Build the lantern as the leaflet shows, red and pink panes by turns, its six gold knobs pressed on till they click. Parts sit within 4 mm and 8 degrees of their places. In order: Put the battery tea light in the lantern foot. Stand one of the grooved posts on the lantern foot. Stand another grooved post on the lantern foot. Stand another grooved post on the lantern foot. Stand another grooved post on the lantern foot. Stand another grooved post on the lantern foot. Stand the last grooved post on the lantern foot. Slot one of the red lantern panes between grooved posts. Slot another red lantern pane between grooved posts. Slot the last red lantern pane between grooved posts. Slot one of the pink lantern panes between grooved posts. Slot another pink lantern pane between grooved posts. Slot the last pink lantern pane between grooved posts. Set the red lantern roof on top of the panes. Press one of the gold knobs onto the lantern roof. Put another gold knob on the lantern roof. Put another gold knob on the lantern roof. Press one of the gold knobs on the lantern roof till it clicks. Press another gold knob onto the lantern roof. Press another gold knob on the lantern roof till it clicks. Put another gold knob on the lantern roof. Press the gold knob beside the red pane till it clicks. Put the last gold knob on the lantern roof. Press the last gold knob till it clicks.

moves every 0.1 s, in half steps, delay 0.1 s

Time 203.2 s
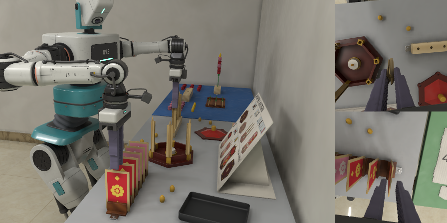C516 R465601461500600499481499402020e390538468 L509593596500600501513499599013e510532671

L496502437e502496441
L497500467
L498500490
hold
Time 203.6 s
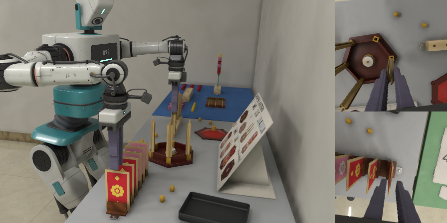C516 R465601461500600500481500402020e390538468 L508594582500600500512500599013e511532657

L501500502500498500500
hold
L500500500
L500502500
L500512500500502500500
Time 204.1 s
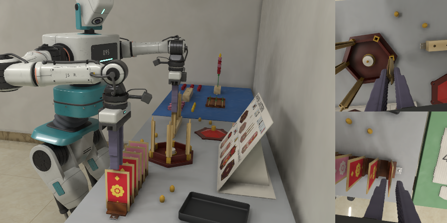C516 R465601461500600500481500402020e390538468 L508594582500600500511500599013e511532657

L500522500
L501528502
L501532502
L500532500
